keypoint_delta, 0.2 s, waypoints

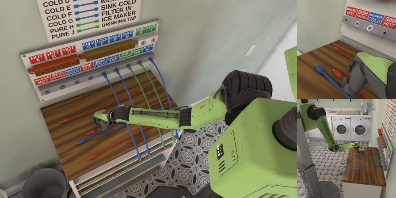R -123 1017 549, -22 95 -20, -69 0 73, 7, tips 18 31 106, 18 63 108, 6 43 75, -10 40 67. Base. Camera 1904, 10 80 59, 99 -13 0

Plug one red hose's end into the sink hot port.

R501504500494499501501499495t500500500i500500500m500500500r500500500 B500500500
